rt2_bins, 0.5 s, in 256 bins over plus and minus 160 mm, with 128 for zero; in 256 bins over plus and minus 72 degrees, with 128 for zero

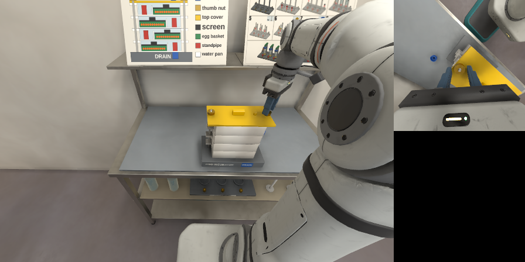R 453 -99 270, 0 1 -100, -71 70 1, 37. Base. Head 1 43. Camera 7 152 572, 73 2 -68, 2 -100 0

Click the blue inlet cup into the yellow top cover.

0 174 85 122 130 126 136 147 128 128 128 128 128
